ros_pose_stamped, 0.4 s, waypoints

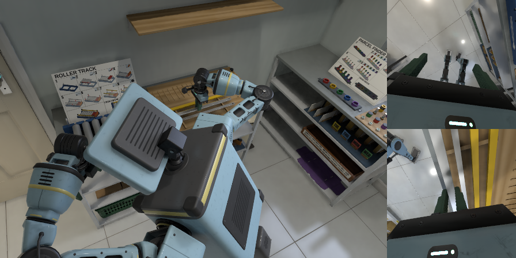R 212 -555 892, -1 -1 -100, 71 -71 0, 17. L 413 129 1065, 0 0 -100, 0 -100 0, 110. Base. Camera -20 454 1880, 16 -64 -75, -95 -31 7
right_pose: {position: {x: 0.2125, y: -0.5547, z: 0.8919}, orientation: {x: 0.924, y: 0.381, z: -0.004, w: 0.002}}
right_gripper: {position: 0.0173}
left_pose: {position: {x: 0.4127, y: 0.1286, z: 1.0654}, orientation: {x: -1.000, y: -0.001, z: 0.000, w: 0.000}}
left_gripper: {position: 0.1100}
base: {forward: 0.0000, left: 0.0000, turn_left: 0.000}

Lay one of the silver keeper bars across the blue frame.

right_pose: {position: {x: 0.3237, y: -0.4614, z: 0.8979}, orientation: {x: 0.924, y: 0.383, z: -0.003, w: 0.001}}
right_gripper: {position: 0.0084}
left_pose: {position: {x: 0.4128, y: 0.1287, z: 1.0657}, orientation: {x: -1.000, y: -0.001, z: 0.000, w: 0.000}}
